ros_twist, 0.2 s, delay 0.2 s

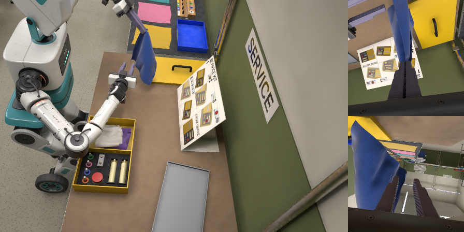R 433 68 165, 14 97 -18, -99 15 0, 33. L 498 108 359, 64 -19 -74, 28 96 0, 2. Base. Camera 494 -1046 1131, 13 63 -77, 99 -5 13

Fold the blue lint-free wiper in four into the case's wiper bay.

right_twist: {linear: {x: 0.010, y: 0.062, z: -0.009}, angular: {x: 0.00, y: 0.00, z: 0.00}}
right_gripper: {position: 0.032}
left_twist: {linear: {x: 0.000, y: 0.000, z: 0.000}, angular: {x: 0.00, y: 0.00, z: 0.00}}
left_gripper: {position: 0.000}
cmd_vel: {linear: {x: 0.000, y: 0.000}, angular: {z: 0.00}}
